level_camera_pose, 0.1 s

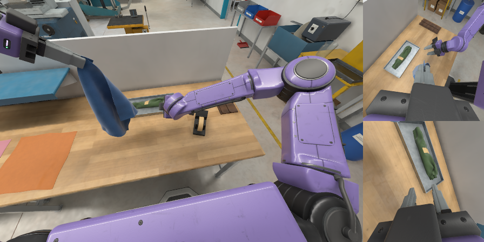R -79 462 407, -31 72 62, 5 -64 77, 40. L -282 177 325, 60 71 37, 52 0 -85, 3. Base. Head -10 55. Camera 623, 0 82 57, 100 0 0
R480615352469572562505436577040 L430544331560571537552500415003 B500500500 E500500

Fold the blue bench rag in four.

R479612349458569559514440579040 L429544332554571546565500424005
